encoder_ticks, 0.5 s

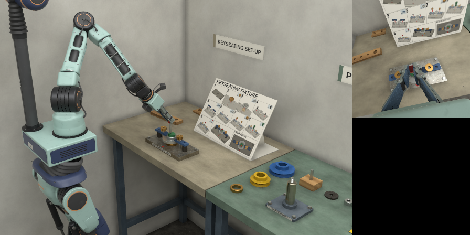R joints -48 43 -76 142 118 51 66, 494 -90 157, 64 -1 -76, 0 -100 1, 13. Torso joints 425. Base. Camera -692 -1642 988, 57 72 -39, 78 -62 -1
1499,2535,1187,3658,3388,2623,2800,13,425,0,0,2048

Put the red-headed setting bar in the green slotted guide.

1508,2554,1209,3663,3422,2631,2787,7,425,0,0,2048
